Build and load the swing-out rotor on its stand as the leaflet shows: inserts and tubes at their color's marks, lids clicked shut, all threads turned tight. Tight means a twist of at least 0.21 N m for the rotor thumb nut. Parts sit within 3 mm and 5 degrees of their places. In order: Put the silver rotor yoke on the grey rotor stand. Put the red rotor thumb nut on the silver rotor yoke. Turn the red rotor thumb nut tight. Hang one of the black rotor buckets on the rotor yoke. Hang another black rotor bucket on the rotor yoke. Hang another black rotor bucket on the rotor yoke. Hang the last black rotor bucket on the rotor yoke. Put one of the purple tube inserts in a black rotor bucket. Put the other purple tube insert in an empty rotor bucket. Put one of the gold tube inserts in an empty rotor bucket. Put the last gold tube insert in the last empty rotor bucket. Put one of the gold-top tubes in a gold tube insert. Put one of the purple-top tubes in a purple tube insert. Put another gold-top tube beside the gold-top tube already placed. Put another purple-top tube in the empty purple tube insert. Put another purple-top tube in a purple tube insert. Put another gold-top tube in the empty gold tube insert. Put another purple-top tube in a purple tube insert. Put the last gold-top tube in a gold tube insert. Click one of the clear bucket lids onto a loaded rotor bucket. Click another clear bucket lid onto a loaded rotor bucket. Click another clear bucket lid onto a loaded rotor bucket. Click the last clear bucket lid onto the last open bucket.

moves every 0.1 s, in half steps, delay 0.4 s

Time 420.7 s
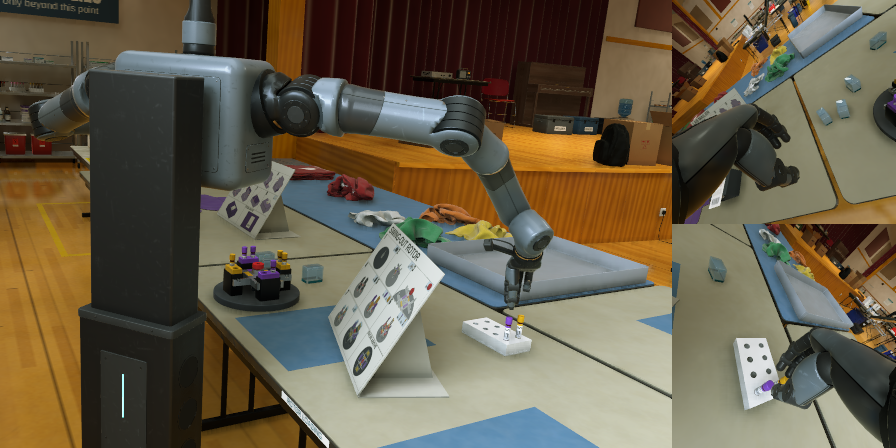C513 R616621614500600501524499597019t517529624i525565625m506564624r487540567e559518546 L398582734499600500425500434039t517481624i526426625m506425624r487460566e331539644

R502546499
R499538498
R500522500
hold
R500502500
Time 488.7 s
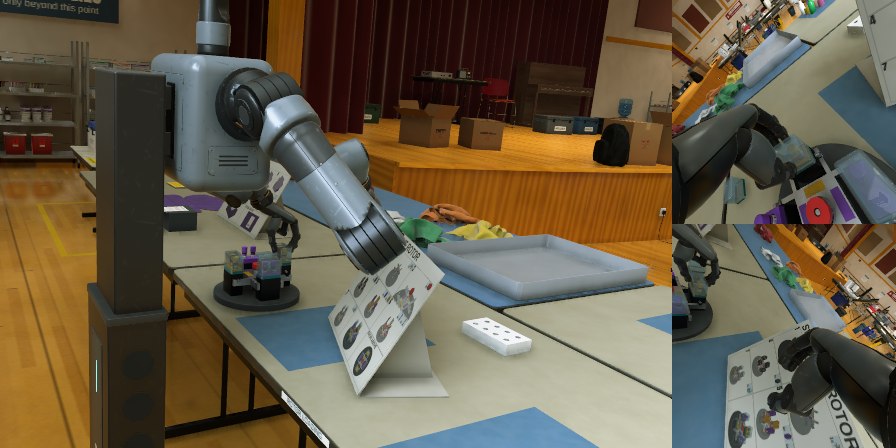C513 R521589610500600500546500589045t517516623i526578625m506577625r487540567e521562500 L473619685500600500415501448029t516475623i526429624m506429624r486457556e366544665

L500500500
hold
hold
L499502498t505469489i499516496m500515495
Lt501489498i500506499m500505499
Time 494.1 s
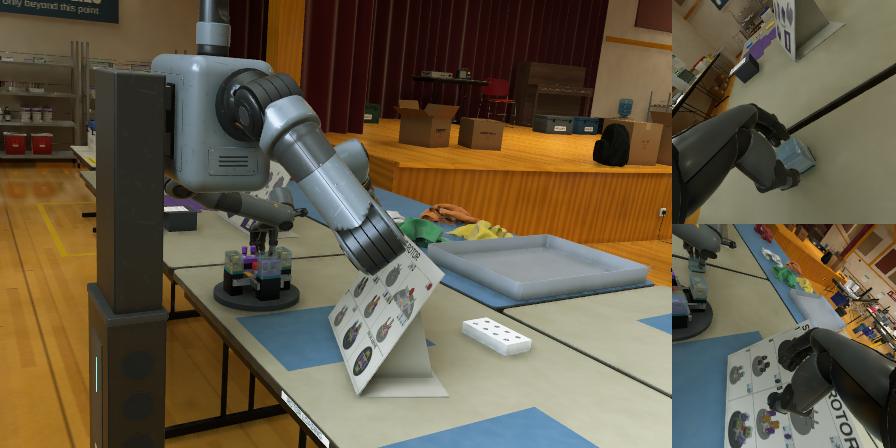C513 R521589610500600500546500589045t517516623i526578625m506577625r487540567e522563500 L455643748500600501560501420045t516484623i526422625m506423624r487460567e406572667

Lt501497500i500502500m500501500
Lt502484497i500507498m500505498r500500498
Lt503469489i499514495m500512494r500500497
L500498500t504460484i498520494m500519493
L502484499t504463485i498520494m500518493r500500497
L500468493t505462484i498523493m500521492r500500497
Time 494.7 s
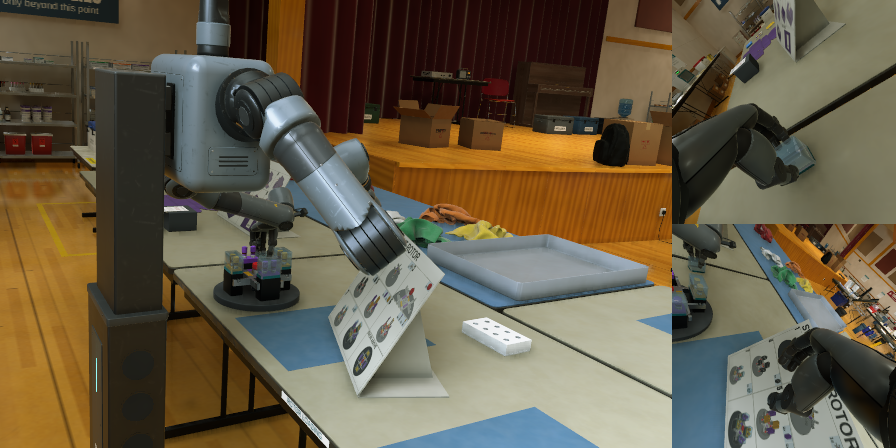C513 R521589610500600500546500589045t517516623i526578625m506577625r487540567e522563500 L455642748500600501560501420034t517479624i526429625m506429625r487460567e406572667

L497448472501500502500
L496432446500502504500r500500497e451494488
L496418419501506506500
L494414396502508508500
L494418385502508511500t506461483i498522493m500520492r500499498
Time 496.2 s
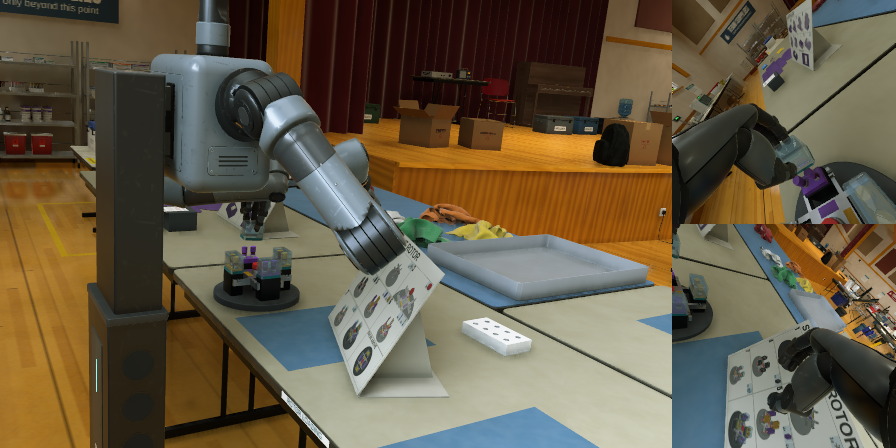C513 R521589610500600500546500589045t517516623i526578625m506577625r487540567e522563500 L451606694487599508549513414029t516475623i526430625m506429624r486458556e385577641

L500500500
hold
hold
hold
hold
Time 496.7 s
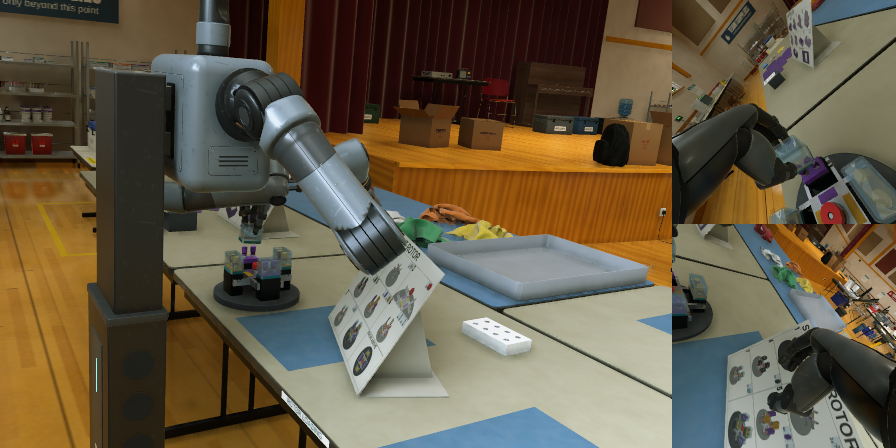C513 R521589610500600500546500589045t517516623i526578625m506577625r487540567e522563500 L451607692487599507549513414029t516475623i526430625m506429624r486458556e385578639

L503514501501498502500e508508486
L504528500e516514469
L503536498e514514461
L500538500e511510463
L500532500
L500522500
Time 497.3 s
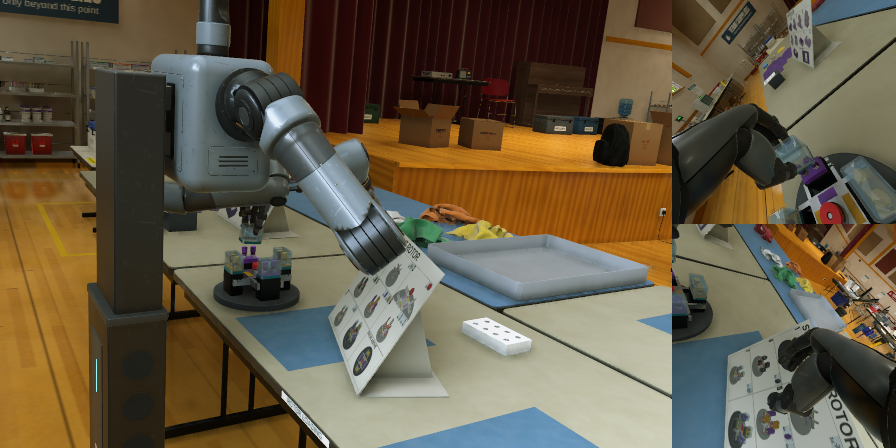C513 R521589610500600500546500589045t517516623i526578625m506577625r487540567e522563500 L451608692487599508549513414029t516475623i526430625m506429624r486458556e386579638

L498516501t507461483r500499500
L497510499
L497506499
L496502500
L494502501
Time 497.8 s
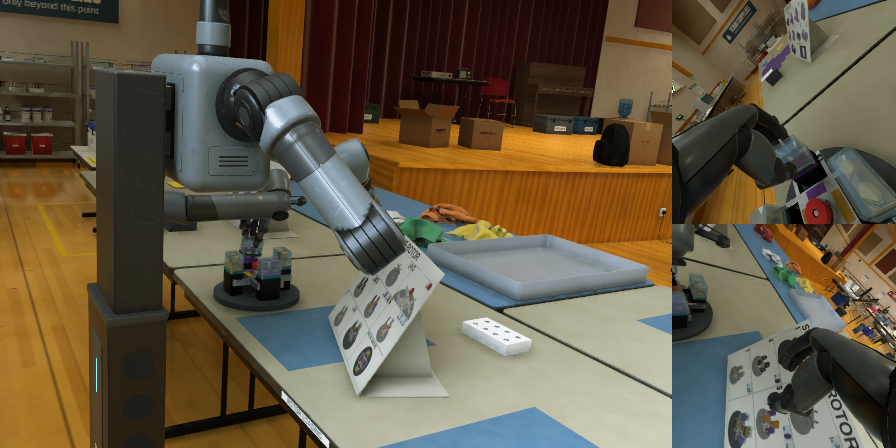C513 R521589610500600500546500589045t517516623i526578625m506577625r487540567e522563500 L452617692486599508549514414029t516475623i526430625m506429624r486458556e389581631

L494502501
L498504501
L500506500
L498506501497500495500
L495506503495500487500
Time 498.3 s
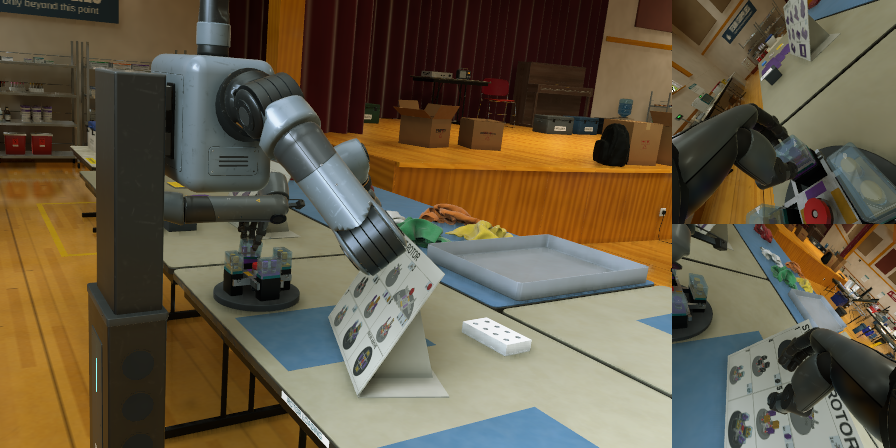C513 R521589610500600500546500589045t517516623i526578625m506577625r487540567e522563500 L451619692486599508549514414029t517475623i526430625m506430624r486457556e388581630

L490506503491500482500
L490504503491500482500
L495502503496500489500
hold
hold
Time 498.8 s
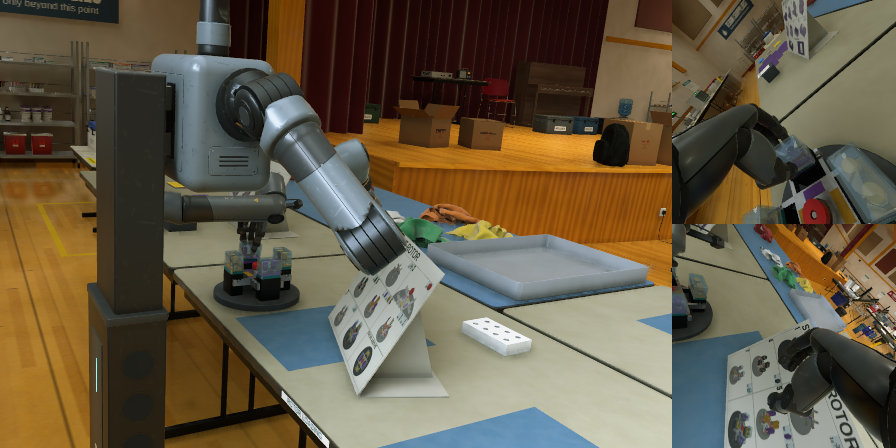C513 R521589610500600500546500589045t517516623i526578625m506577625r487540567e522563500 L450621692491599505550509414029t517475623i526430625m506430624r486457556e386580629

L502508499
L499516498
L499518498
L500526500
L501530502
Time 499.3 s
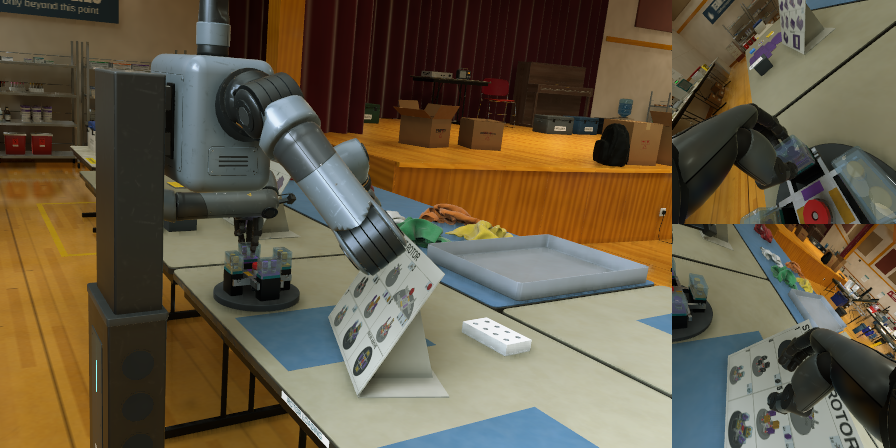C513 R521589610500600500546500589045t517516623i526578625m506577625r487540567e522563500 L450621693499600501550502414029t517475623i526430625m506430624r486457556e384579626

L501532502
L501532502
L501530502
L501512502
L500494500e498500504
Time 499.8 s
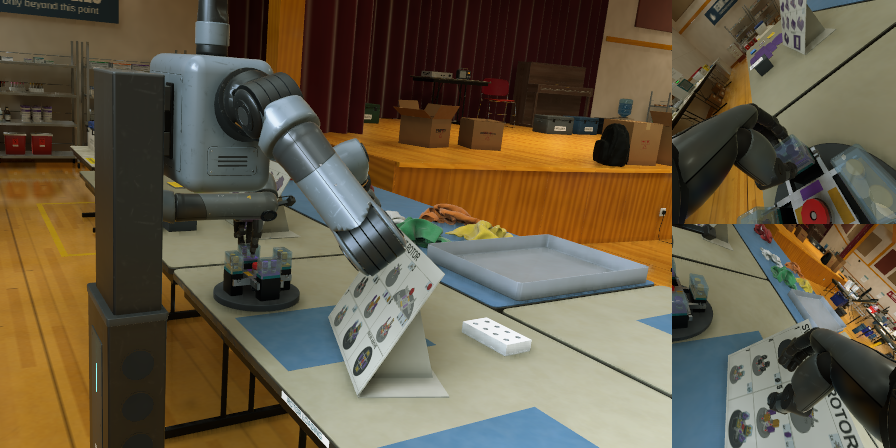C513 R521589609500600500546500589045t517516623i526578625m506577625r487540567e521562500 L449622693500600503550503414029t516475623i526430625m506430624r486457556e384579626

L501484502e499498505
L500476500500500500500e500498504
L501480497t505461483i498521493
hold
hold
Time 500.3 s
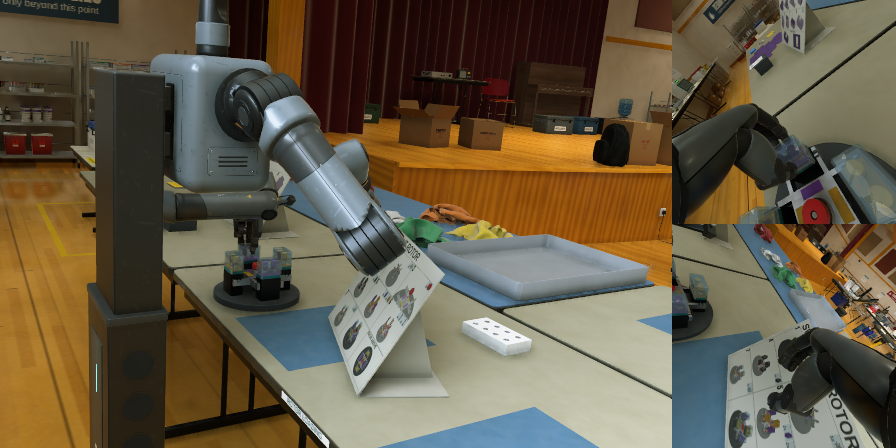C513 R521589610500600500546500589045t517516623i526578625m506577625r487540567e522563500 L449622693499600501550501414029t517476623i526430625m506430624r486457556e383579626

hold
hold
hold
L499496498
hold
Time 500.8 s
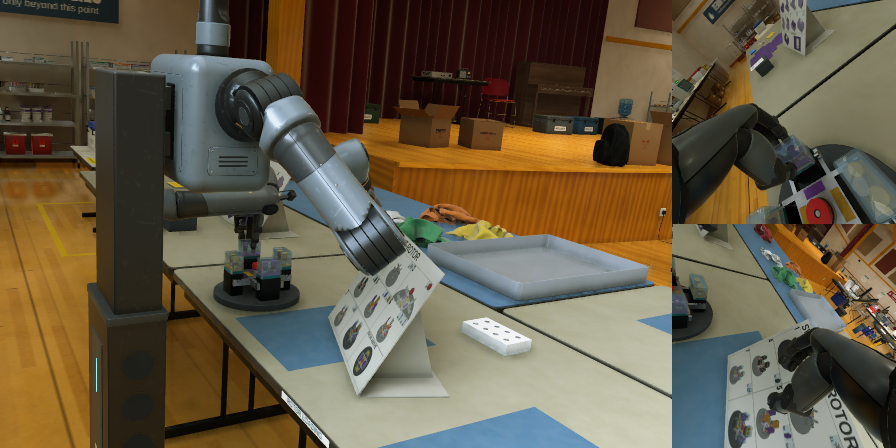C513 R521589609500600500546500589045t517516623i526578625m506577625r487540567e522563500 L450619693500600502550501414029t516476623i526430625m506430624r486457556e384579626

hold
L500500500
L500504500
L499512498
L496514498
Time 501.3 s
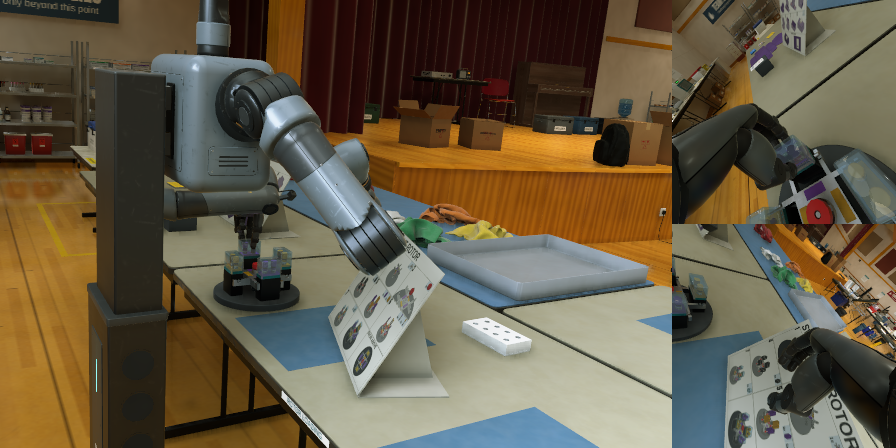C513 R521589610500600500546500589045t517516623i526578625m506577625r487540567e522563500 L449619693500600501550501414029t516476623i526430625m506430624r486457556e383579626

L499512498
L500508500
hold
hold
L500502500t504469490i499516496m500515495
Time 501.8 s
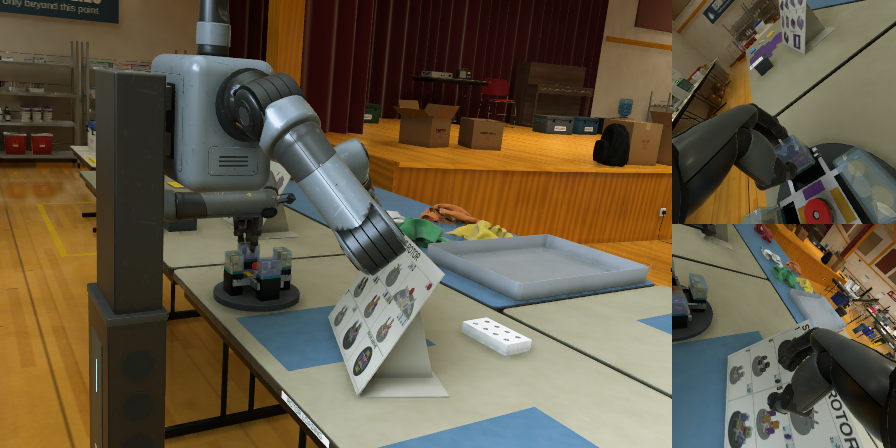C513 R521589610500600500546500589045t517516623i526578625m506577625r487540567e522563500 L449621693500600501550502414029t516476623i526430625m506430624r486457556e383579626

Lt501489498i500506499m500505499
L500500500t500501500i500499500m500499500
Lt500501500i500499500m500499500
Lt500501500i500498500m500498500
Lt500501500i500498500m500498500
Lt501506500i501494500m500494500r500501502
Lt501508500i501494500m500494500r500501505
Lt501505500i500497500m500497500r500501505
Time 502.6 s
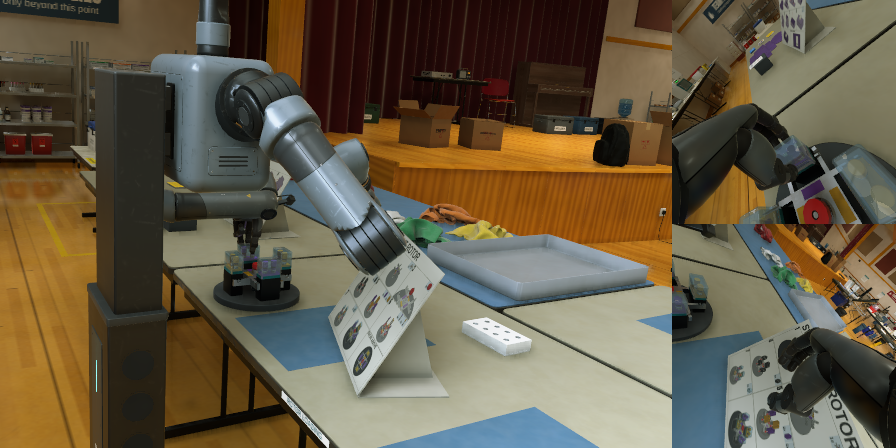C513 R521589610500600500546500589045t517516623i526578625m506577625r487540567e522563500 L449622693500600501550501414034t516479623i526428625m506427624r486457556e383579626

Lr500501505
Lt500499500r500501505
Lr500501504
Lr500501503
L500498500
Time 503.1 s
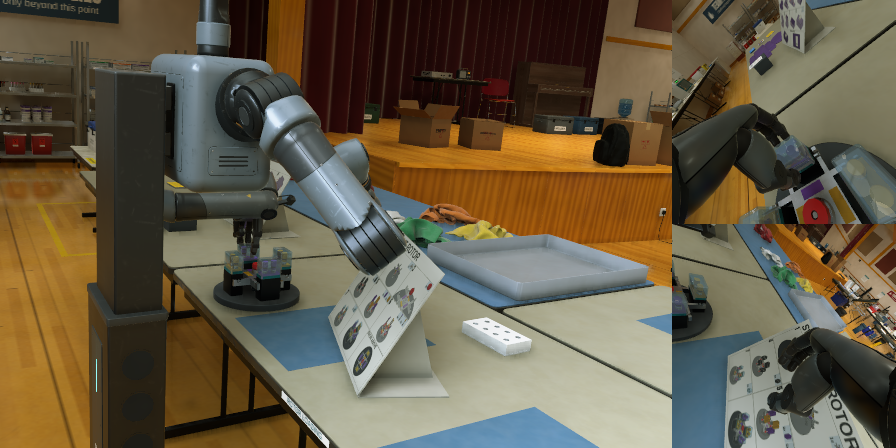C513 R521589610500600500546500589045t517516623i526578625m506577625r487540567e522563500 L449622693500600501550501414047t517485623i526422625m506422624r487458561e383579626

L500496500
L500488500r500500501
L498474501
L498454508
L493436520e503500521
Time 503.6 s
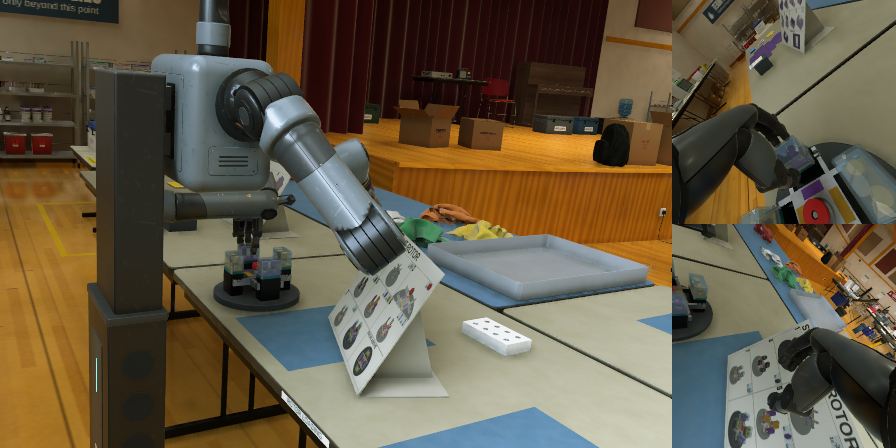C513 R521589610500600500546500589045t517516623i526578625m506577625r487540567e522563500 L449622693500600501550501414045t517484623i526422625m506422624r487460566e383579626

L485424542e505500536
L477416563e512500547
L474422574e515498552
L474432574e515496552
L478450564500500500500e511494545
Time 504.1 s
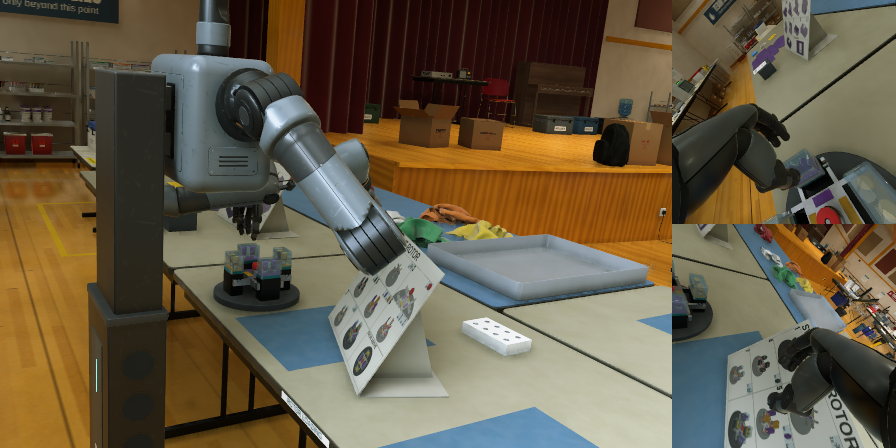C513 R521589609500600500546500589045t517516623i526578625m506577625r487540567e522563500 L447608697500600502550502414045t517484623i526422625m506422624r487460567e384579630

L481468551
L485484537
L491496524
L496500512
hold
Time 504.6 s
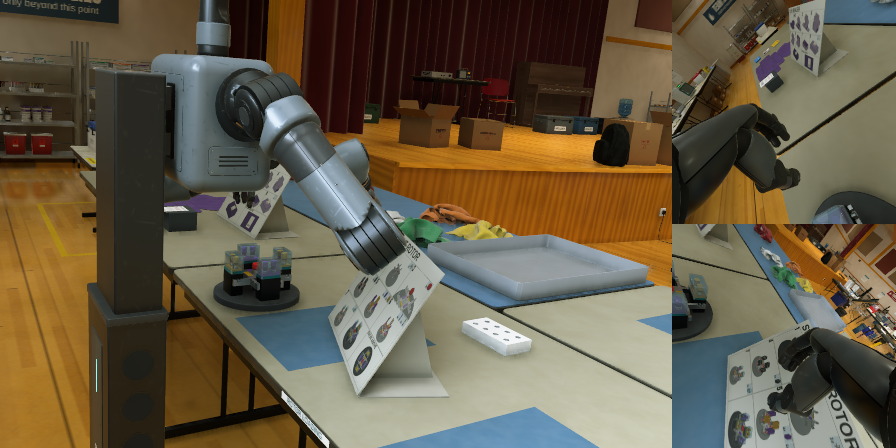C513 R521589610500600500546500589045t517516623i526578625m506577625r487540567e522563500 L442592714500600501550501414045t517484623i526422625m506422624r487460567e387578641

hold
hold
hold
hold
hold
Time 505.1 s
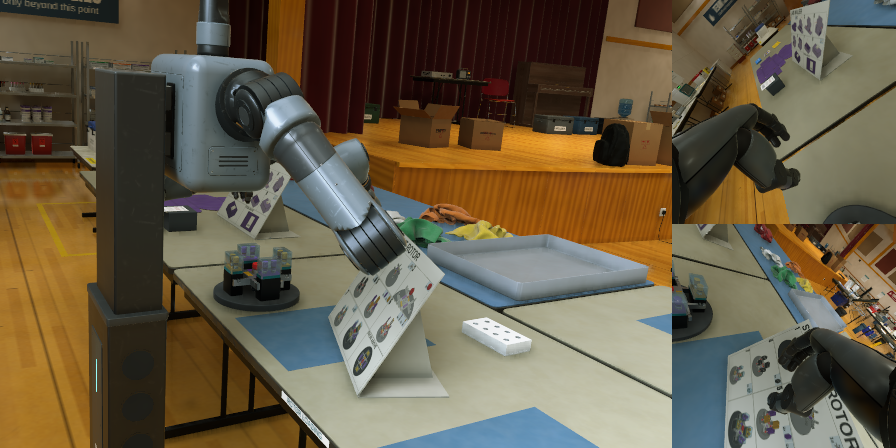C513 R521589610500600500546500589045t517516623i526578625m506577625r487540567e522563500 L440591719500600501550501414045t517484623i526422625m506422624r487460567e388578644

hold
hold
hold
hold
hold
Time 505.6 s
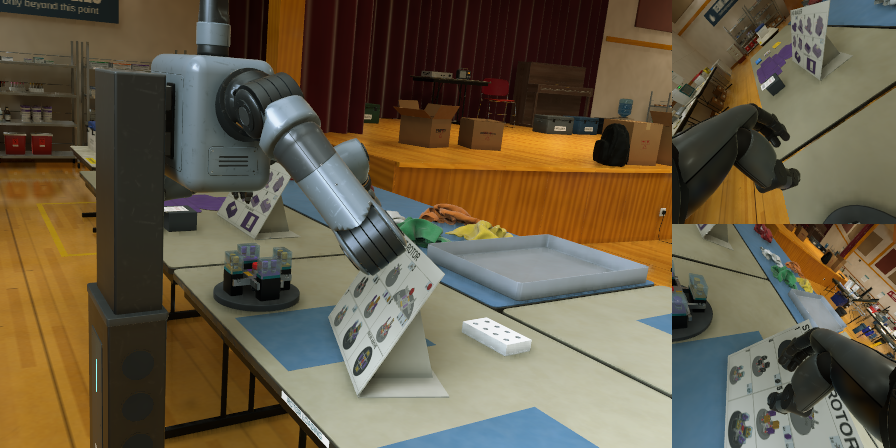C513 R521589610500600500546500589045t517516623i526578625m506577625r487540567e522563500 L440591719500600501551501414045t517484623i526422625m506422624r487460567e387578644

hold
hold
hold
hold
hold
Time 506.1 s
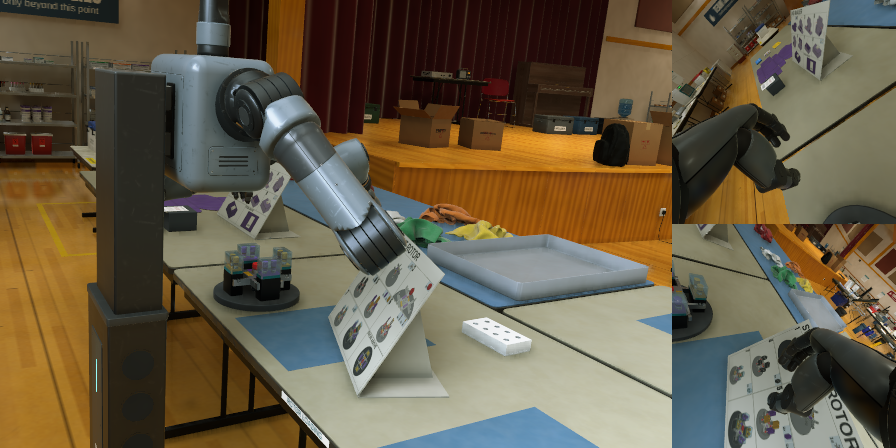C513 R521589610500600500546500589045t517516623i526578625m506577625r487540567e522563500 L440591719500600501551501414045t517484623i526422625m506422624r487460567e387578644

done
